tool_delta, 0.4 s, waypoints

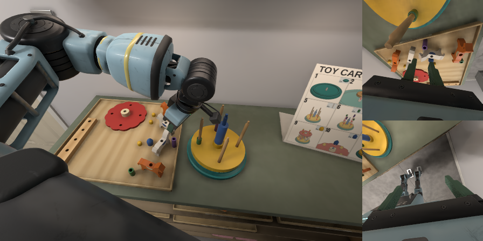R 304 125 6, 0 100 0, 92 0 -39, 110. L -22 358 326, -30 93 22, -60 0 -80, 30. Base. Head 23 46. Camera 490, 0 72 70, 100 0 0

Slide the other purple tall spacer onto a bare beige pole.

R500500500 L530501576500500501500
